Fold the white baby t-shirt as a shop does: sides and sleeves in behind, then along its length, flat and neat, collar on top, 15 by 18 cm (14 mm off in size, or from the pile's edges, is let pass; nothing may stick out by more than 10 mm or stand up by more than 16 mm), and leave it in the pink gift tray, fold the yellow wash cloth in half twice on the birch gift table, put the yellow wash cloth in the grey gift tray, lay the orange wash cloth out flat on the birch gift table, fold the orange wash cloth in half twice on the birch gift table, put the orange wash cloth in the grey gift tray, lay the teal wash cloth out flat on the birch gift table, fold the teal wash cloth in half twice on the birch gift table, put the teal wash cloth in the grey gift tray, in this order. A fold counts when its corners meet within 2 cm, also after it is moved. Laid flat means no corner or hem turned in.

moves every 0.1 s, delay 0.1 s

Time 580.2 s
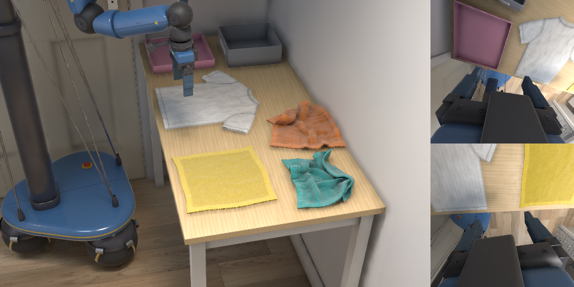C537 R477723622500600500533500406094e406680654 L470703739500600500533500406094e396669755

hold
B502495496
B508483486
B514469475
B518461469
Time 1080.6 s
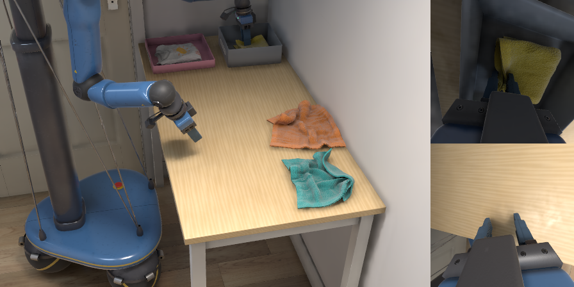C537 R484756608534585539546521414050e402726632 L536769786512599493522491403021e458693759

hold
L500500499500500500497
hold
L500500500500500500497
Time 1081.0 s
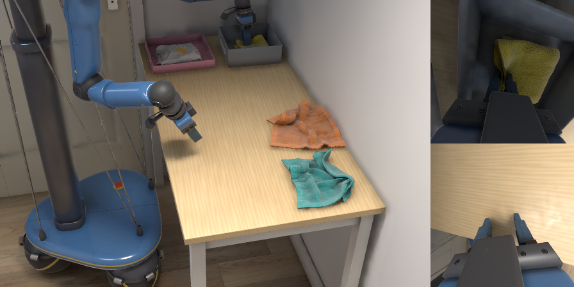C537 R484756608534585539546521414050e402726632 L536769785512599493522491403015e458693758

hold
L500500500500500500497
hold
L500501501500500500497
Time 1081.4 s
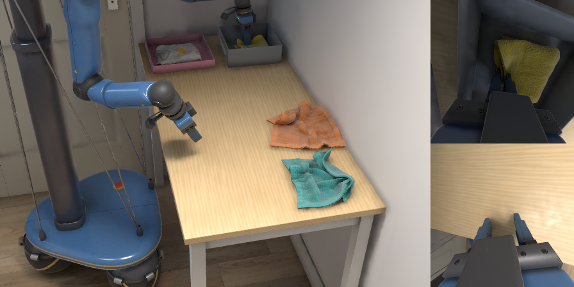C537 R484756608534585539546521414050e402726632 L536768785512599493522491403011e458693758

hold
hold
L500500500
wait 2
L500500500
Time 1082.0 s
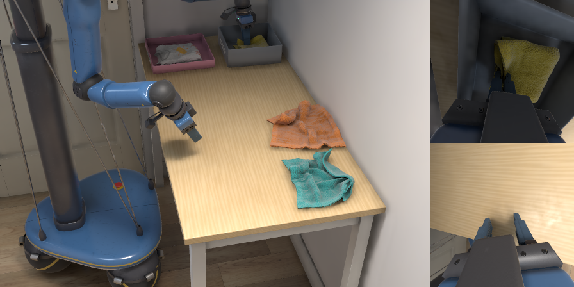C537 R484756608534585539546521414050e402726632 L536768785512599493522490403009e458693758

L500499500
L499497500
L499496500
L499497500
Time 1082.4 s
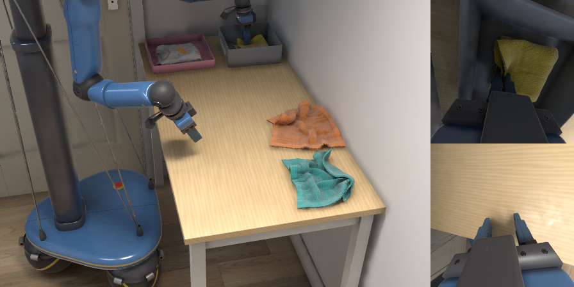C537 R484756608534585539546521414050e402726632 L536767785512599493522491403009e458693758

L498499499
L496500498
L495499497
L496499496
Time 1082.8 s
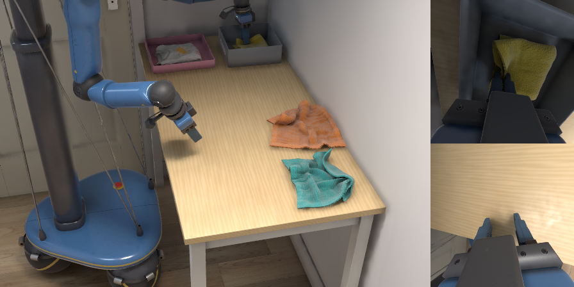C537 R484756608534585539546521414050e402726632 L535767784512599493522491403008e455696757

L497500497
L498500498
hold
hold
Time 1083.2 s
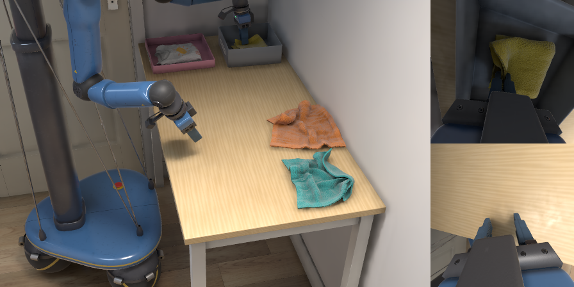C537 R484756608534585539546521414050e402726632 L534767784512599493522491403008e454698757

hold
L500498500
L500497500
L500495499
L500494499
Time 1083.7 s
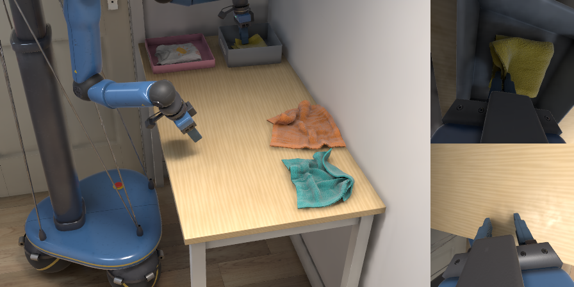C537 R484756608534585539546521414050e402726632 L534766783512599493522491403008e454698756

L500492499
L500491498
L500491498
L500491497
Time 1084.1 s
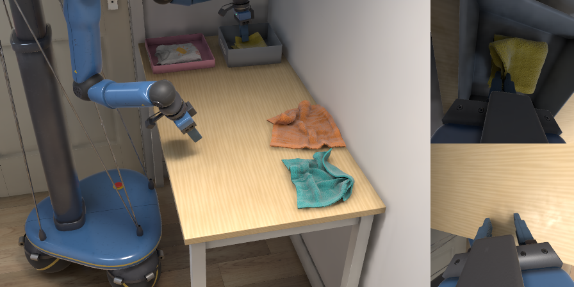C537 R484756608534585539546521414050e402726632 L534762783512599493522491403008e454699756

L500491497
L500491497
L499492497
L497495497
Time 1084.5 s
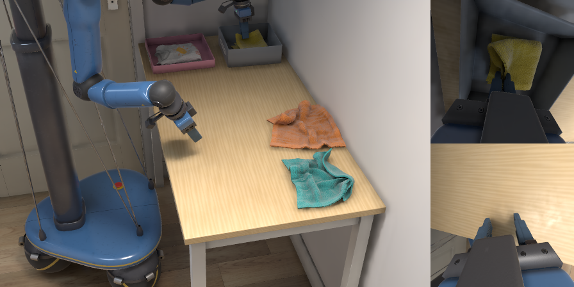C537 R484756608534585539546521414050e402726632 L534759781512599493522491403008e453699755

L495498498
L494500499
L495500500
L497502500
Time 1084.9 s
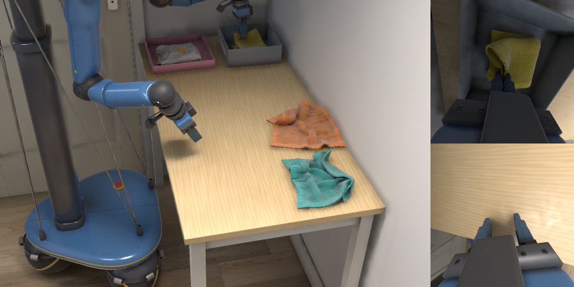C537 R484756608534585539546521414050e402726632 L532758781512599493522491403008e451701754

L498505501
L499508503
L499509503
L499509503
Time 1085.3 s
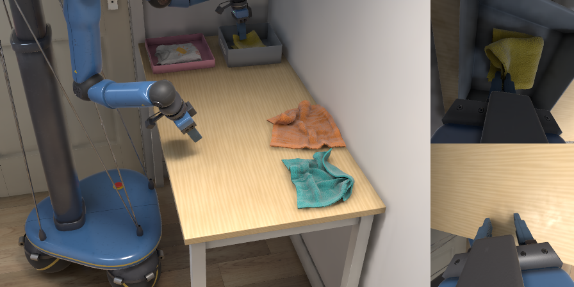C537 R484756608534585539546521414050e402726632 L531761781511599493522491403008e451702755

L499509502
L500508501
L500507501
L500506501
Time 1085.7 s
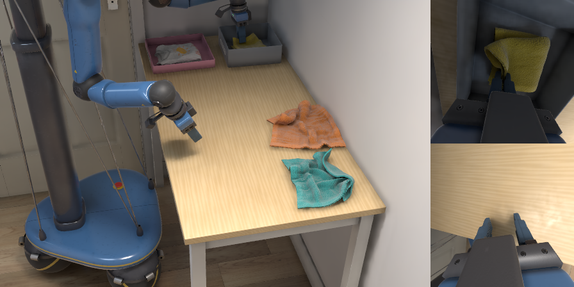C537 R484756608534585539546521414050e402726632 L531765782512599493522491403008e451702755

L501505501
L501503500
L500502500
hold
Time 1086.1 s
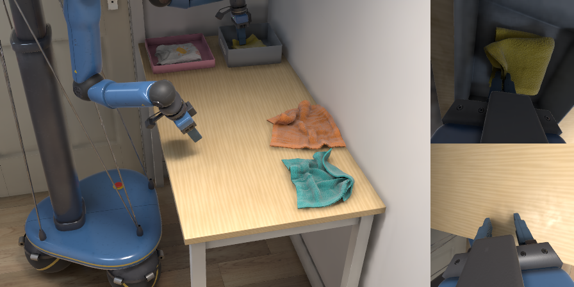C537 R484756608534585539546521414050e402726632 L531767783511599493522491403008e451701755

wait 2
L500499501500500500530
L499500503
L499500505
L499499507
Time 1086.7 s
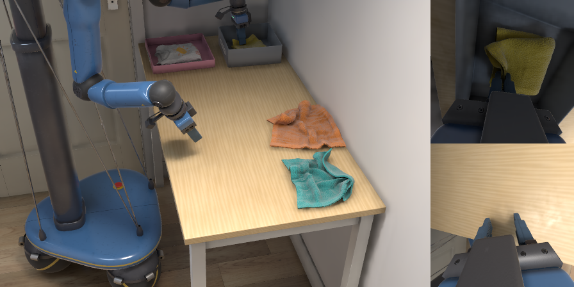C537 R484756608534585539546521414050e402726632 L531767783511599493522491403011e451701756

L498496508
L497494509
L498492507501499500500
L500491503502498500500
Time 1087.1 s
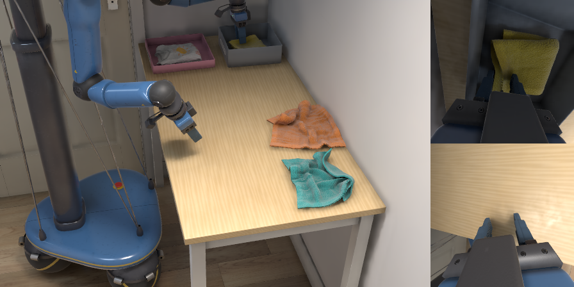C537 R484756608534585539546521414050e402726632 L530765787512599493522491403038e451700757

L501491500503498501500
L502492499504498501500
L503492500504498501500
L503494500503497501500
